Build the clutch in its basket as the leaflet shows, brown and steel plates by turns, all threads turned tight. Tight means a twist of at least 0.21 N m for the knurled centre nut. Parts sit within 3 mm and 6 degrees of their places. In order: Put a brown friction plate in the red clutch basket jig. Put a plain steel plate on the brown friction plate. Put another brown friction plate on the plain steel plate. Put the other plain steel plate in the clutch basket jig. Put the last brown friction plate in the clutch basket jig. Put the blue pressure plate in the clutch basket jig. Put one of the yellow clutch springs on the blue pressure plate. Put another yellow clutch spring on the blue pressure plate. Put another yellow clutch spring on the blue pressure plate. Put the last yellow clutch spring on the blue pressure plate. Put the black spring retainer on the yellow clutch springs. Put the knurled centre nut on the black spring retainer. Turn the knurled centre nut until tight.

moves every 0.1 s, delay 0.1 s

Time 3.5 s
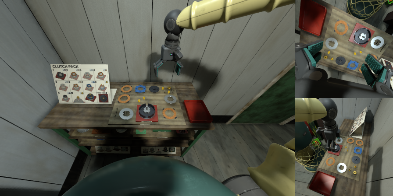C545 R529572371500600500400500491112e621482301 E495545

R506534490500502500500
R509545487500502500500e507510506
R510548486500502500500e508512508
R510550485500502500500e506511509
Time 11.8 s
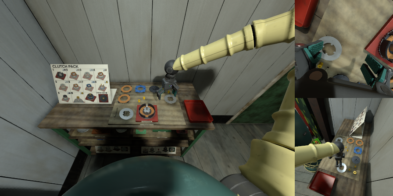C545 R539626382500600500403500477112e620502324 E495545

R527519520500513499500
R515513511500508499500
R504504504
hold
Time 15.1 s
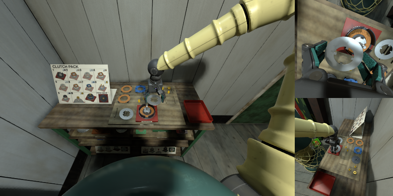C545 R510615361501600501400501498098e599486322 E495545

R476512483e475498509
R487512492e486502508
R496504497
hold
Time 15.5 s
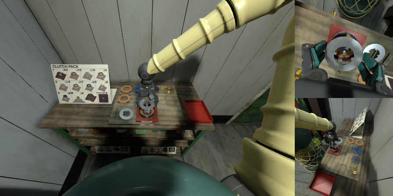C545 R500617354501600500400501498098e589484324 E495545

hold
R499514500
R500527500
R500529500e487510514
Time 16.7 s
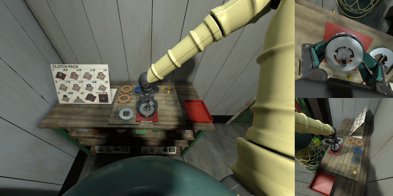C545 R500628353500600500400500497102e584488330 E495545

hold
R495498507
R486495520
R478495531e487511513
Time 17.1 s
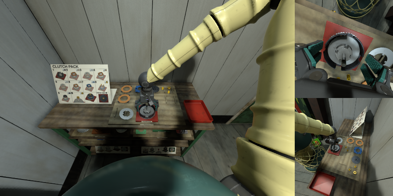C545 R499628355500600500400500497112e583488331 E495545

R474499538500501500500e483516517
R472503541e479518520
R471504542e476519520
R470503542501501500500e476519519
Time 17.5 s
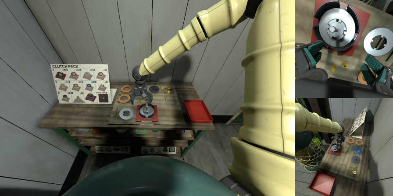C545 R489627370501600499400501498112e576494338 E495545

R471504542e476520518
R471504542e475521517
R471504542e474522516
R471504542501501500500e473522515
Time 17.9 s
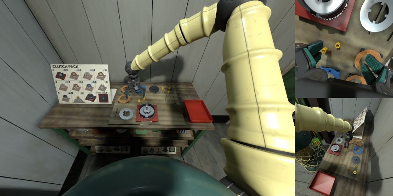C545 R477629388501600499400501499112e566504346 E495545

R471504542e473524515
R471504542e472525514
R471504542e470526513
R472504540501501501500e470526511
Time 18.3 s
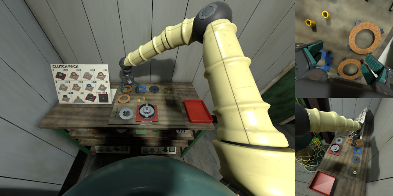C545 R464630406501600499400501500112e554515353 E495545

R474504537e472525509
R481502527e479519506
R491500513e490508502
Re498500500
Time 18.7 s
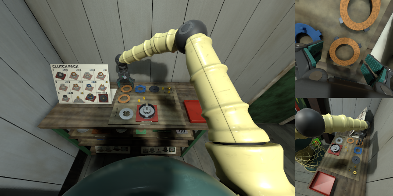C545 R454632421500600498400500500112e542525357 E495545

hold
hold
R500510499
R500518498
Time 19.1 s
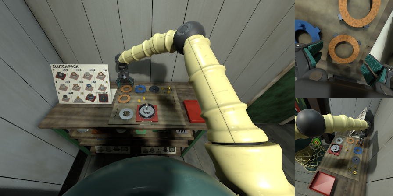C545 R454632422500600499400500500112e542526357 E495545

R500520498500501500500
R500515499e499508503
R500508499e499505502
Re500502501
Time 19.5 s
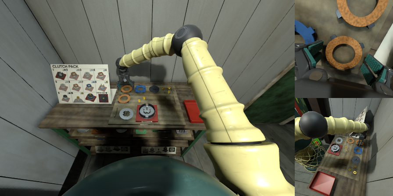C545 R454639422500600500400500501112e541529358 E495545

R500500500
hold
hold
R500499500
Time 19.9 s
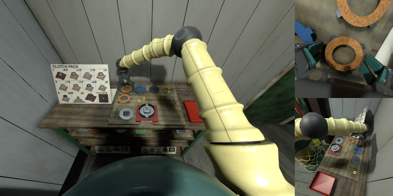C545 R454640422500600500400500501112e541529358 E495545

hold
hold
hold
R500499499501500499482
hold
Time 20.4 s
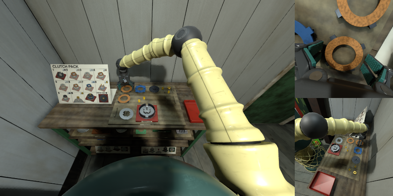C545 R454640422500600500400500501112e541529358 E495545

R500499500500500500500
hold
R501501500
hold
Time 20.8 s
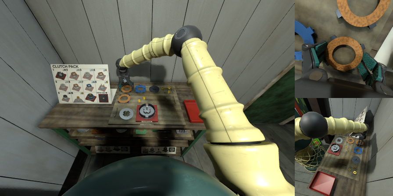C545 R454640422501600500400501501098e540529358 E495545

R503494494500498500496
R509482486500495500500
R517474475500491500500e528475492
R524474465500488500500
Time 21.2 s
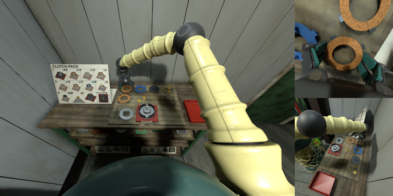C545 R456637419501600500400501498098e543525356 E495545

R529479459499487500500
R530482456499487500500e539472486
R529483455499487500500e539476486
R530483456499486500500e538478484
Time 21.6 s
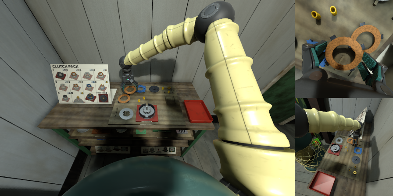C545 R467627402500600501402501480098e559512351 E495545

R530484456498486499500e538480483
R530484456499486499500e537481482
R530483456499486499500e537482481
R530483456499486500500e538484480
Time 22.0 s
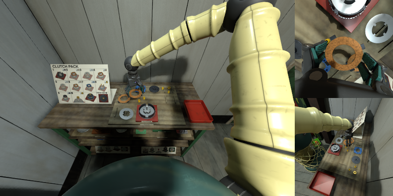C545 R480621383500600501408501460098e576502343 E495545

R530484455499487500500e538487479
R530485455499487499500e538489478
R528492458499486499500
R525503464499486499500
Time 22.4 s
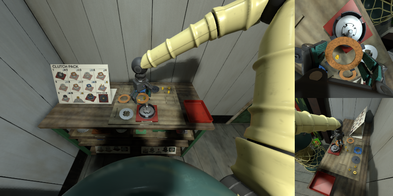C545 R493614364500600502418501442098e592496334 E495545

R517508475499489500500
R507505489499495500500
hold
hold
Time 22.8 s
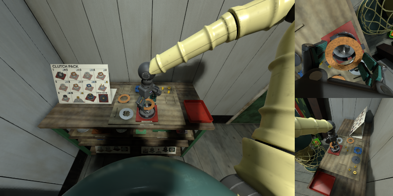C545 R500615353500600501428501430098e600495330 E495545

hold
hold
hold
R500501500
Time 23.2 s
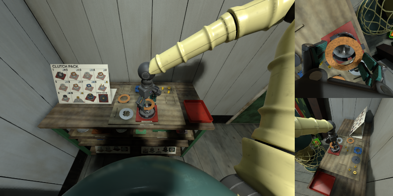C545 R500615353500600501428500431098e600495330 E495545

hold
hold
hold
R499508500e499505506
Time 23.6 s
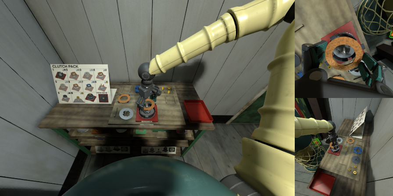C545 R500616353500600501428500431098e600495330 E495545

R500517500e496509510
R500523500e493509510
R500523500500499500500e492509510
R500519499e493507508
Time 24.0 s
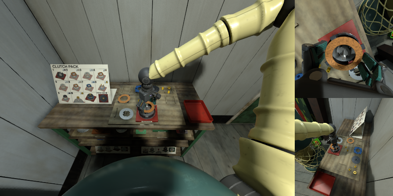C545 R500624353500600500428500430098e598498333 E495545

R500513500e495505506
R500507500
hold
hold
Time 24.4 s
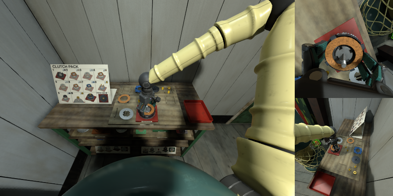C545 R501629353500600500429500430098e596501336 E495545

R500499500500500500514
hold
hold
hold
R497499499
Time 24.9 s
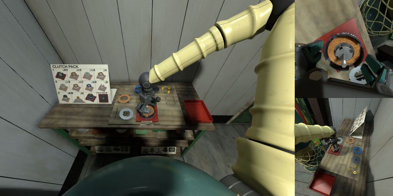C545 R501629353500600500429500430112e596500336 E495545

R485492499500499500500
R472486500499497501500
R458490499498496501500e473503512
R450498499498495502500e464509518
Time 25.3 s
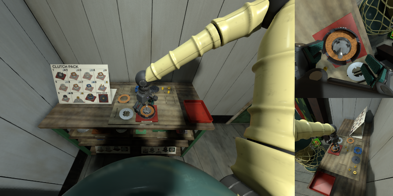C545 R494625353500600500430500428112e592499337 E495545

R447505499498495502500e459512519
R448509499498494502500e458515519
R456517498497494503500
R466521499498495503500
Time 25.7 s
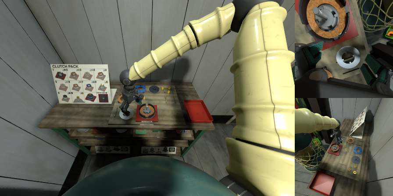C545 R473626353498600497436496423112e575504345 E495545

R482515500499497502500
R494505500
hold
hold
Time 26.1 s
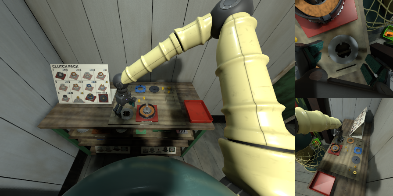C545 R463632353496600494440493420112e566509349 E495545

R500512499500498500493
R500522498500497500500e496514508
R500523499500496500500e496516509
R501517500500496501500e497511506
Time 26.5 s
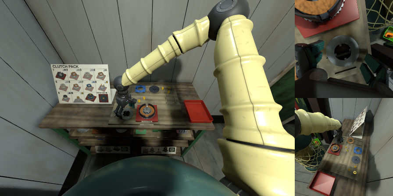C545 R464637353496600494442493419105e565512351 E495545

R500509500
hold
hold
R500500500499500500489
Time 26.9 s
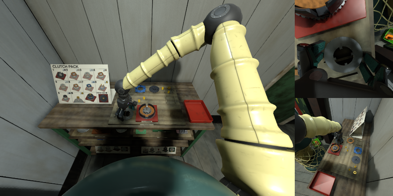C545 R464641353495600494445493417105e564514352 E495545

hold
hold
hold
hold
